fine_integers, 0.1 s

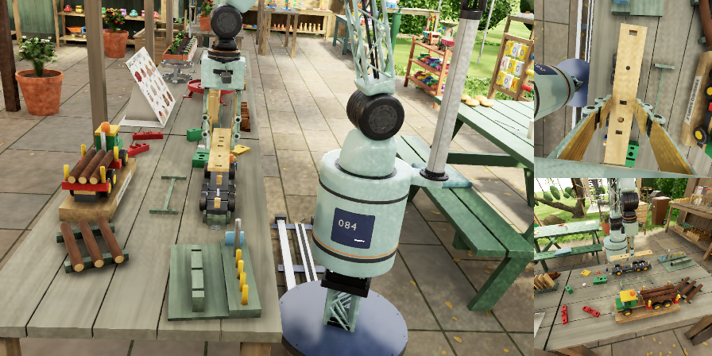R 244 -409 184, 0 0 -100, 36 -93 0, 55. Base. Camera 1509 122 667, -88 -26 -40, -32 95 7
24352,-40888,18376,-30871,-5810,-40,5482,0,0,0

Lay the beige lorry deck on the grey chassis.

24359,-40895,18190,-30867,-5815,-35,4539,7,5,-3
